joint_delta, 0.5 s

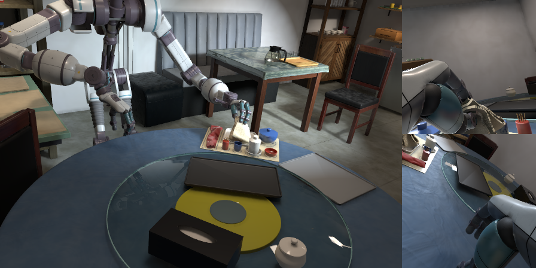R joints 85 58 -82 115 46 -48 40, 672 -162 110, 4 3 -100, 87 49 5, 58, tips 21 19 154, 30 97 155, 5 97 155. L joints 22 38 0 92 133 -11 -73, 764 432 104, 75 -39 -53, -63 -17 -76, 7, tips 22 -44 153, 30 -72 154, 6 -72 154. Torso joints 483. Base. Camera 2048 -608 794, -76 48 -43, 49 86 9

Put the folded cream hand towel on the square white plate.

R500500500500500500500501t500500500i500500500m500500500 L486458539496492457465493t501487496i499508498m500503499 B500500500
